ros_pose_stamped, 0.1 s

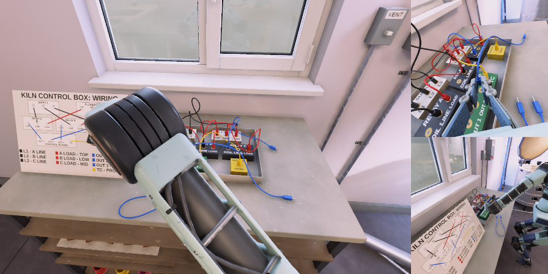R 518 256 87, 40 -70 -59, -86 -50 1, 11. Base. Camera 5 142 589, 77 6 -63, 8 -100 0
pose: {position: {x: 0.5180, y: 0.2561, z: 0.0874}, orientation: {x: 0.774, y: -0.443, z: 0.391, w: 0.228}}
gripper: {position: 0.0107}
base: {forward: 0.0000, left: 0.0000, turn_left: 0.000}

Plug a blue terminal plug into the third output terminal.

pose: {position: {x: 0.5179, y: 0.2581, z: 0.0864}, orientation: {x: 0.774, y: -0.443, z: 0.390, w: 0.228}}
gripper: {position: 0.0000}
base: {forward: 0.0000, left: 0.0002, turn_left: 0.000}
